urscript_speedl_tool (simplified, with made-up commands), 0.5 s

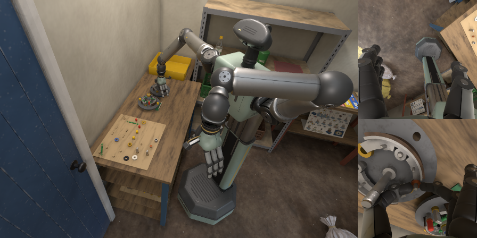R -77 1078 1457, 0 100 -1, 52 -1 -86, 11, tips 0 -17 129, 23 88 140, 0 11 130, -23 92 138. L 131 588 420, 0 100 0, -51 0 86, 126, tips 0 76 145, 23 -74 147, 0 -74 147, -23 -74 147. Base. Camera 1135, 6 70 71, 100 -8 0

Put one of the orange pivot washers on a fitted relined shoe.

right: speedl(in_tool([0.000, -0.001, 0.006, 0.00, 0.00, 0.00]), a=5)
right: rq_move(229)
right: set_thumb([0.000, -0.009, 0.003])
right: set_index([0.000, 0.000, 0.000])
right: set_middle([0.000, 0.011, 0.005])
right: set_ring([0.000, 0.000, 0.000])
left: speedl(in_tool([0.000, 0.000, 0.000, 0.00, 0.00, 0.00]), a=5)
left: rq_move(0)
left: set_thumb([0.000, 0.000, 0.000])
left: set_index([0.000, 0.000, 0.000])
left: set_middle([0.000, 0.000, 0.000])
left: set_ring([0.000, 0.000, 0.000])
set_base([0.000, 0.000, 0.000])
